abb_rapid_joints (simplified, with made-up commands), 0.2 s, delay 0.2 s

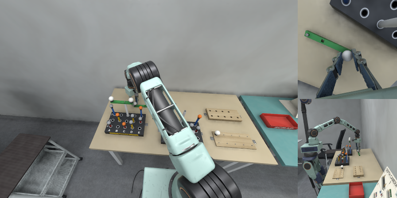R joints -32 65 -9 63 10 52 -22, 594 298 48, 0 0 -100, -70 72 0, 29. Torso joints 422. Base. Camera -1 140 757, 67 5 -74, 7 -100 0
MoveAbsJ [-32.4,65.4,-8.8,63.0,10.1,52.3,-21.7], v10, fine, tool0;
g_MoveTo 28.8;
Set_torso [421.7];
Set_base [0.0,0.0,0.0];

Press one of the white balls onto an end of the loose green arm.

MoveAbsJ [-32.4,66.1,-8.7,62.6,10.1,52.0,-21.7], v20, fine, tool0;
g_MoveTo 0.0;
Set_base [0.0,-0.2,0.0];
